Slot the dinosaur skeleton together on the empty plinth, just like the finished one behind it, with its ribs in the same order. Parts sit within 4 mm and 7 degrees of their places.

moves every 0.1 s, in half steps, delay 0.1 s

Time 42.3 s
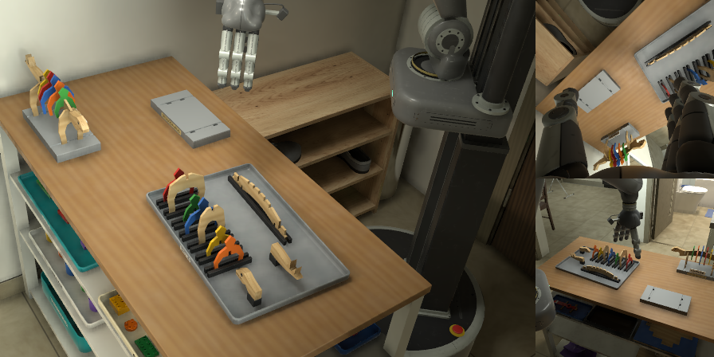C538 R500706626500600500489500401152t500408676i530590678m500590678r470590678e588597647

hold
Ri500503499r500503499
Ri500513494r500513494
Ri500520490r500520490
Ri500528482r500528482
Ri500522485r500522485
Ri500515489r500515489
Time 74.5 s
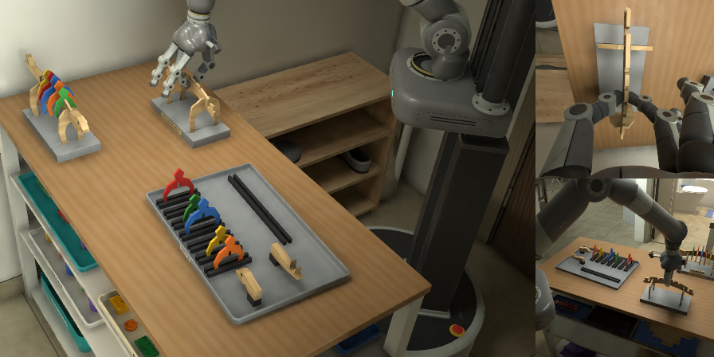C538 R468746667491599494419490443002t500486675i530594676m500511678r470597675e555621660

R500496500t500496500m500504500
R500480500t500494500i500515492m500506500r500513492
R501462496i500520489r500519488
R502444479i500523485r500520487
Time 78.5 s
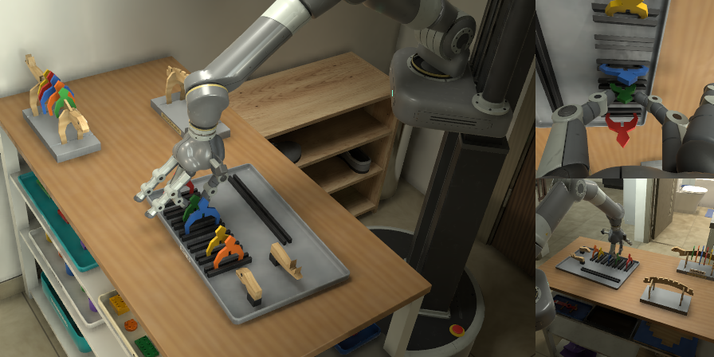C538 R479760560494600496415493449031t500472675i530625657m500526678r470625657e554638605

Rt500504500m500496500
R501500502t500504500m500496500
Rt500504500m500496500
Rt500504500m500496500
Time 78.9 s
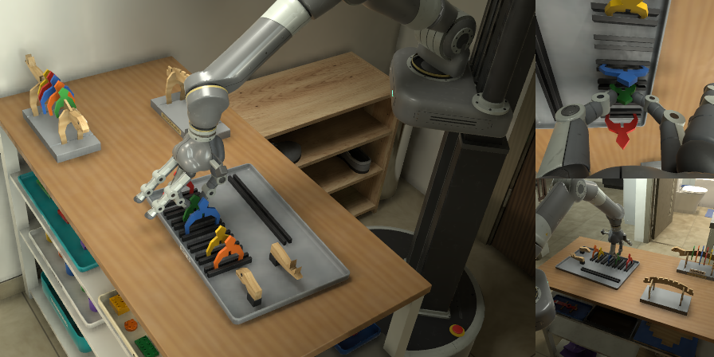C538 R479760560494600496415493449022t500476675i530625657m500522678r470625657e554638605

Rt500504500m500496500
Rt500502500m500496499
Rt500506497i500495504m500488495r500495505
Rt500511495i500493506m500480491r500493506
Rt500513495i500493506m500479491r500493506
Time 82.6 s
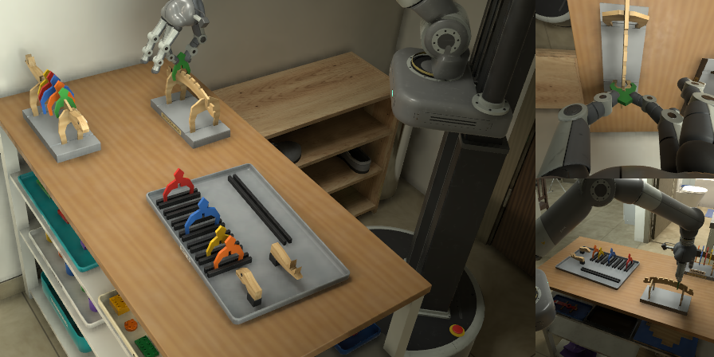C538 R460733677496600496419494442014t500480675i530595676m500517677r470594677e552625662

hold
R501502498501502502500
R503506497499502504500
R502508499
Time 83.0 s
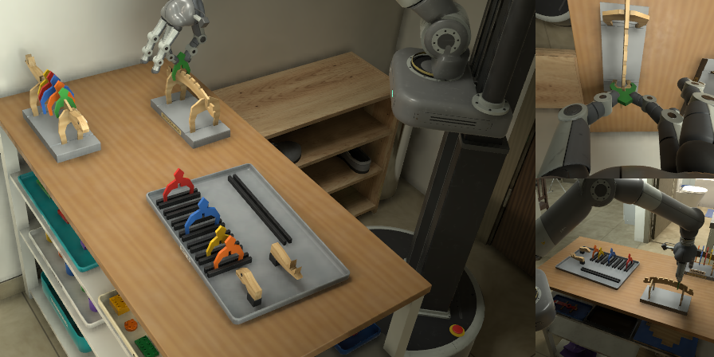C538 R460733677495600496419494442014t500480675i530595676m500517677r470594677e552625662

R501508502
R500512500
R501512498
R500512500
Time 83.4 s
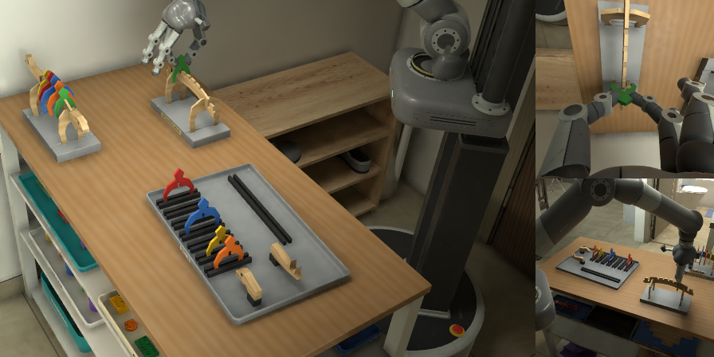C538 R460735677494600496419493442014t500480675i530595676m500517677r470594677e552625662

R500514500
R500514500
R500514500
R500510500
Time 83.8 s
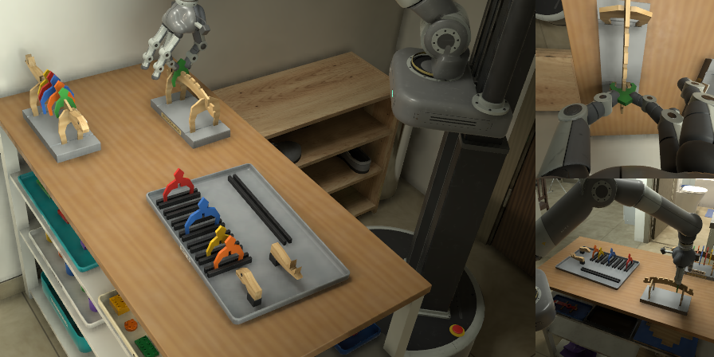C538 R460738677494600496419493442014t500480675i530595676m500517677r470594677e552626662

R500508500
hold
hold
hold
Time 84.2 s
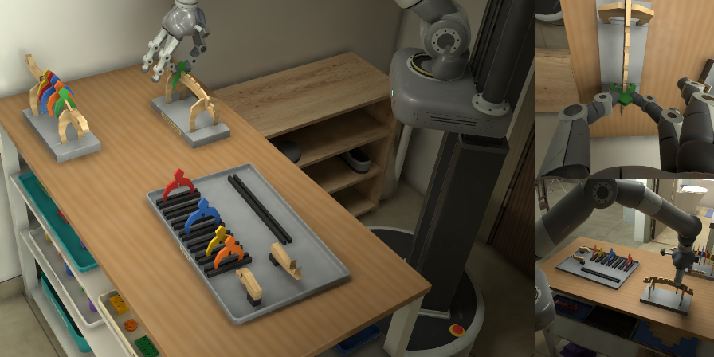C538 R460740677494600496419493442014t500480675i530595676m500517677r470594677e551626663

Rt500508497m500487495
R500498500t500502499m500497499
Rt500499500m500501500
Rt500497500m500502500
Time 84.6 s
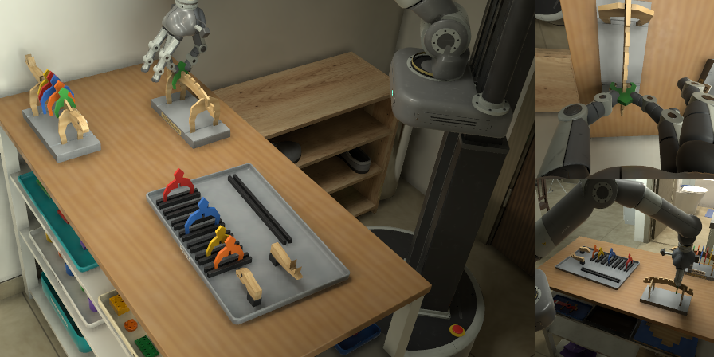C538 R460740677494600496419493442015t500480675i530595676m500518677r470594677e551626663

Rt500496500m500503500
Rt500494500i500504498m500505500r500504498
Rt500494500i500515492m500506500r500517491
R500496500t500496501i500520488r500520488
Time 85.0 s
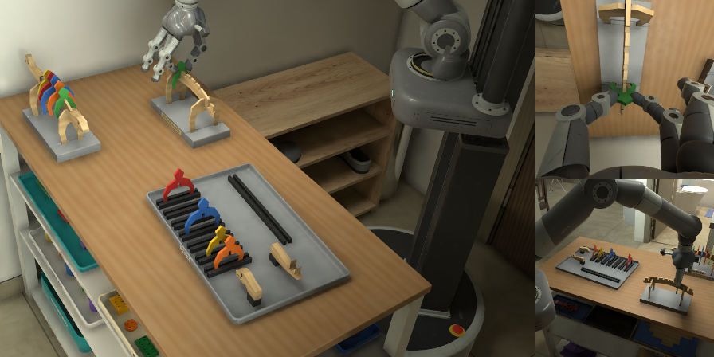C538 R460740677494600496419493442023t500476675i530595676m500521677r470595676e551626663

R500480500i500519488m500503501r500520487
R501458498t500499501i500516489r500514490
R503434491t500499500r500511492
R506420479t500498500i500506495m500502500
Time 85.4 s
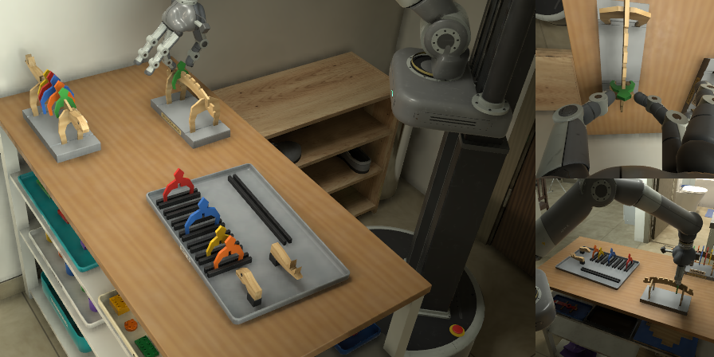C538 R460735676494600496419492442032t500472676i530618663m500526678r470618663e553624662

R513432454r500503497
R518456428i500502498r500503497
R523484405501502498500i500504496
R526506394r500504496
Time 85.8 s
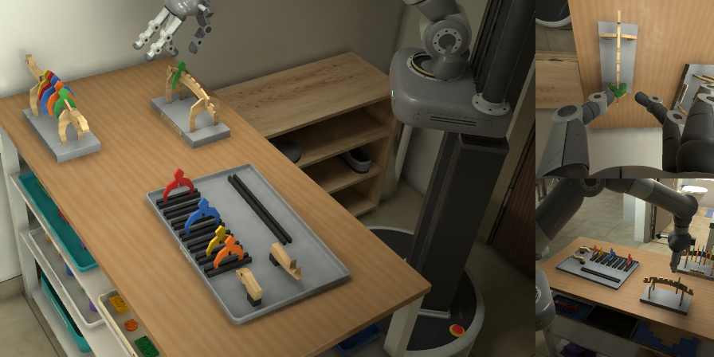C538 R463721667493600496419492442035t500470676i530621660m500528678r470622660e559617657

R529514389
R529514389500502500500i500503497
R529514389
R531514388
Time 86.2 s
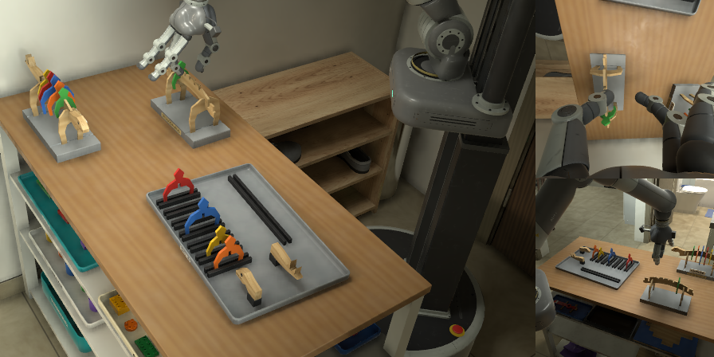C538 R469723643494600497418493444035t500470676i530621660m500528678r470622660e563613647

R531514388
R529514389498502501500i500503497
R528514387
R527512389500502500500
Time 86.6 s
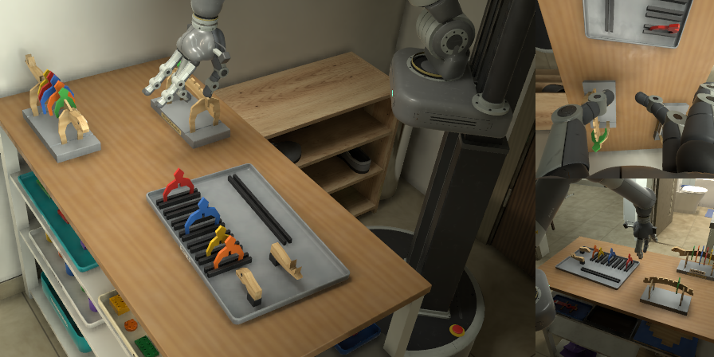C538 R476727618494600497417493445035t500470676i530621661m500528678r470622660e566611637

R529514389i500503497
R529514389
R529514389498502499500i500503497
R529514389i500503497e506516444
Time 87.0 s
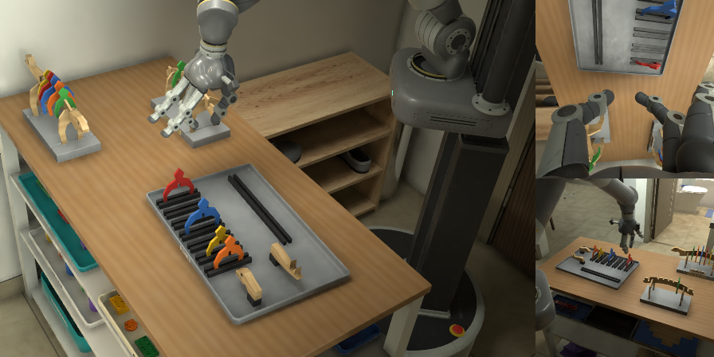C538 R482730593494600497416493445035t500470676i530619662m500528678r470622660e567613627

R528514387500502500500i500503497e507518441
R530514386i500503497e504520444
R529514389e505524446
R530514391498502501500
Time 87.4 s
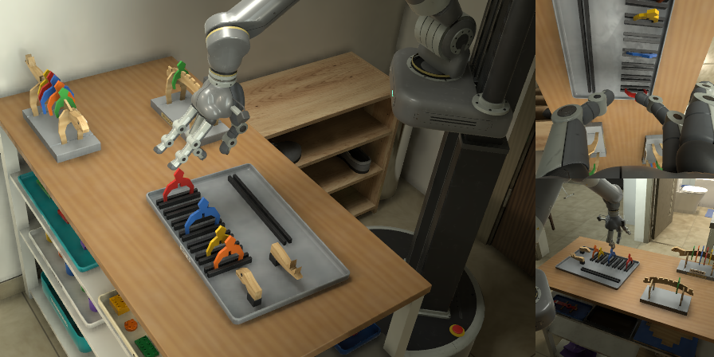C538 R489733568494600497416494447035t500470676i530617664m500528678r470622660e568617614

R529514389r500505496
R529514389
R528514391498502501500r500503497
R526516398
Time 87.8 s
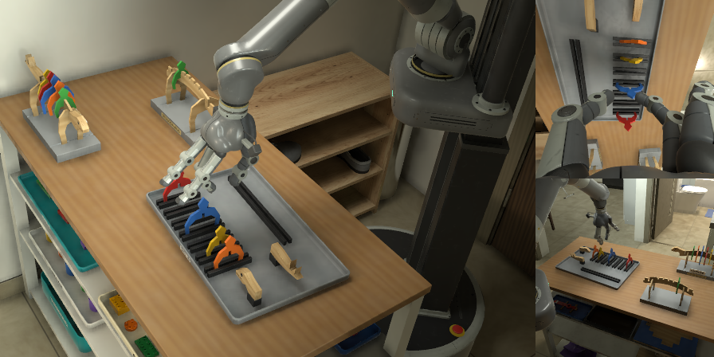C538 R495736543494600497415493448035t500470676i530616665m500528678r470624657e568624602

R522528420
R515540445
R506536473
R502526491
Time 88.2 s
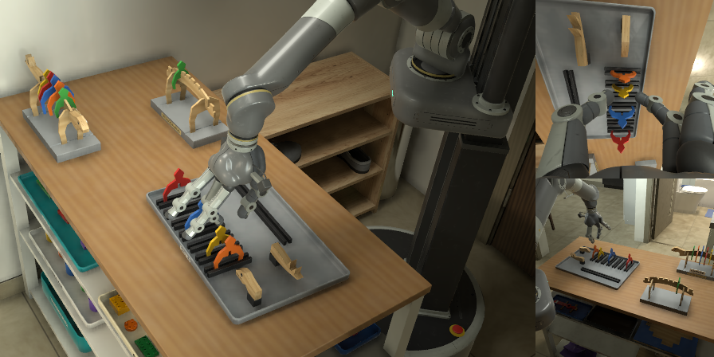C538 R500742525494600497414493449035t500470676i530616665m500528678r470625656e569634591

R501514498
R500508500500500500500
hold
R501500502
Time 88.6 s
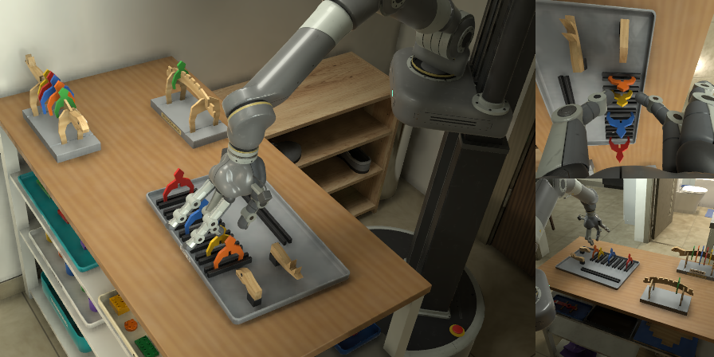C538 R500746524494600496414493449035t500470676i530616665m500528678r470625656e568636590

hold
hold
R500514500
R500528500
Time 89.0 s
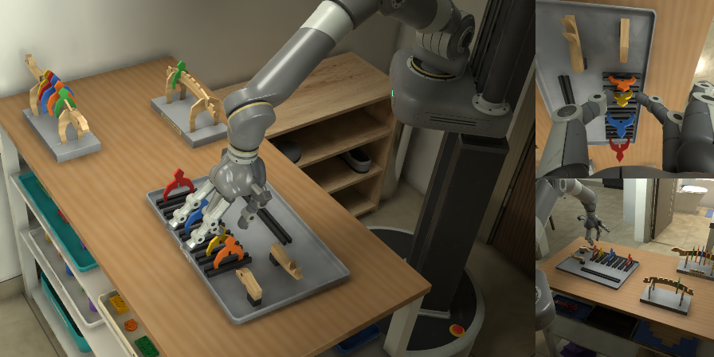C538 R500746524494600496414493449035t500470676i530616665m500528678r470625656e568636590

R500538500
R501540502
R501534502
R500524500t500504500i500509492m500496500
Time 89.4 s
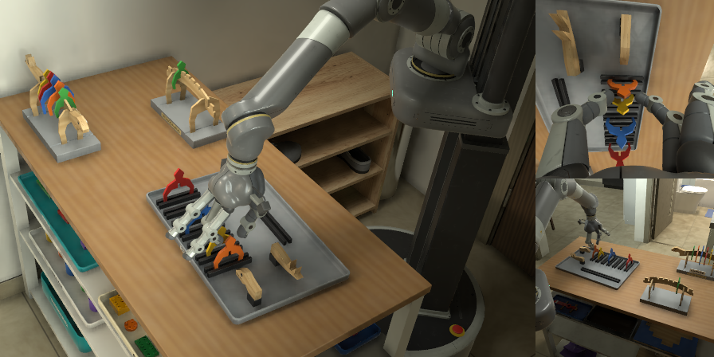C538 R500754524494600497415493449035t500470676i530616665m500528678r470625656e567640588

R500514500t500505500m500495500
R500508500m500495500
Rt500505500m500495500
R501500502t500505500m500495500
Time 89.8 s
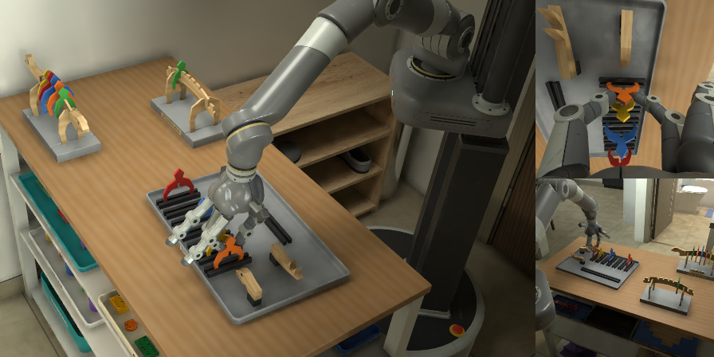C538 R500758524494600496414493449027t500473676i530620661m500524678r470625656e566642588

Rt500505500m500495500
Rt500505500m500495500
R500500500t500502499m500496498r500499501
Rt500507497i500502499m500488495r500494505
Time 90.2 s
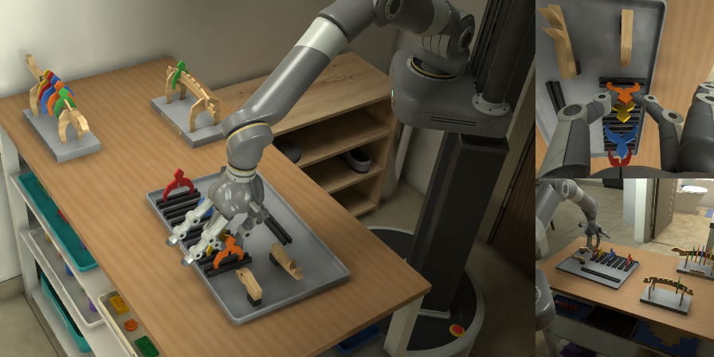C538 R500758524494600496414493449020t500478676i530620661m500520679r470625656e566642588

Rt500512495i500498502m500480491r500493506
Rt500513495i500494505m500479492r500493506
Rt500513495i500492506r500492506
Ri500491507m500480492r500492506
